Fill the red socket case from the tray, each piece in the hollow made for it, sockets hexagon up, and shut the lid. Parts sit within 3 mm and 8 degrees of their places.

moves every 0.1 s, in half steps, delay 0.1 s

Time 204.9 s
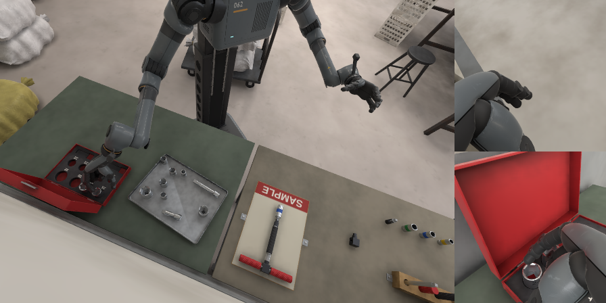C560 R413692308513580442401509491035t517511624i527581625m506544575r487541567e444657428 L639628384431483429427520566096t517513622i529394624m506393625r482393621e624642516

R601500482500494500500
R603500482498494499500
R603500482498494499500e531512487
R601500482500494500500
R599500481500494500500
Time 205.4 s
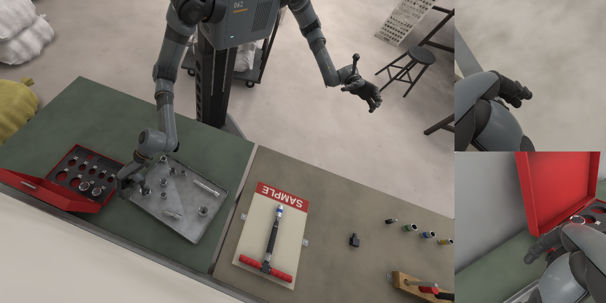C560 R441692303516580442401509485035t517511624i527581625m506544575r487541567e454661425 L639628384431483429427520566096t517513622i529394624m506393625r482393621e624642516

R601500482498494499500
R601498482498494499500
R600498484500494500500e536506476
R600500484500494500500e535504473
R601500482498496499500e540502471
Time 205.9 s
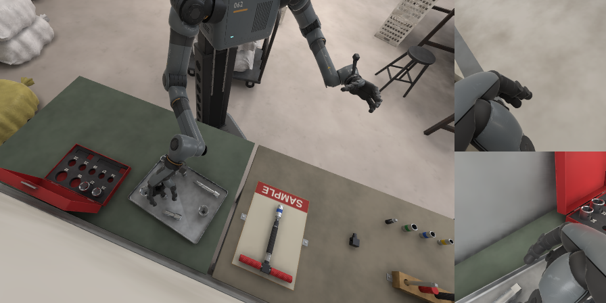C560 R469692298519579442402509480035t517511624i527581625m506544575r487541567e465663418 L639628384431483429427520566096t517513622i529394623m506393625r482393621e624642516

R601500482498496499500
R600500484500494500500
R593502485
R578506485499496502500
R556514491e519494480
